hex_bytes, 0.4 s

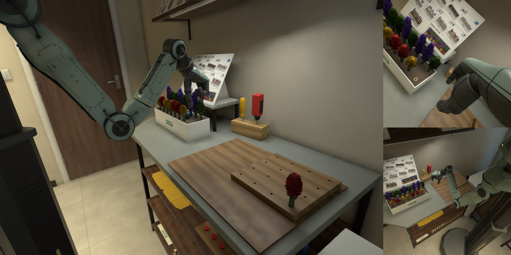R 5 218 902, 0 100 1, 66 0 75, 35, tips 20 19 149, 20 93 150, 8 52 90, -13 49 80. Base. Camera 446, -3 35 93, 100 8 0

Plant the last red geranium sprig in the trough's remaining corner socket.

2E35F98AB813802851B38800800800800800800800800800800800800800800800
